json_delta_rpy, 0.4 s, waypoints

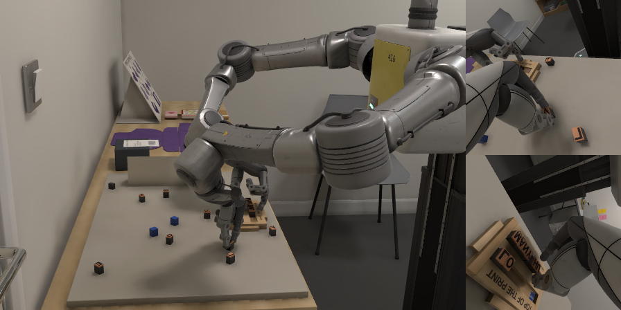R 448 14 53, 0 55 -84, -100 0 0, 13, tips 15 30 134, 16 73 135, 7 47 79, -11 44 71. L 520 173 40, 0 0 -100, 59 81 0, 3, tips 16 -37 135, 17 -65 136, 7 -47 75, -10 -44 67. Base. Camera 646 1223 577, -11 -95 -31, -99 11 3

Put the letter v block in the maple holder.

{"right": {"position": {"x": 24.3, "y": -43.7, "z": 78.2}, "rotation": {"roll": -3.8, "pitch": 0.1, "yaw": -14.9}, "grip": 0.10, "thumb": {"thumb_x": -0.1, "thumb_y": 1.5, "thumb_z": 0.4}, "index": {"index_x": 0.8, "index_y": -3.2, "index_z": 0.2}, "middle": {"middle_x": -0.3, "middle_y": 0.2, "middle_z": 0.7}, "ring": {"ring_x": 0.0, "ring_y": 0.1, "ring_z": 0.4}}, "left": {"position": {"x": -0.6, "y": -0.1, "z": 10.8}, "grip": 0.00, "thumb": {"thumb_x": 0.8, "thumb_y": -5.8, "thumb_z": -2.2}, "index": {"index_x": 0.7, "index_y": 5.5, "index_z": -1.4}, "middle": {"middle_x": -0.1, "middle_y": 0.1, "middle_z": -0.3}, "ring": {"ring_x": 0.0, "ring_y": 0.0, "ring_z": -0.1}}, "base": {"forward": 0.6, "left": 0.4, "turn_left": 0.0}}
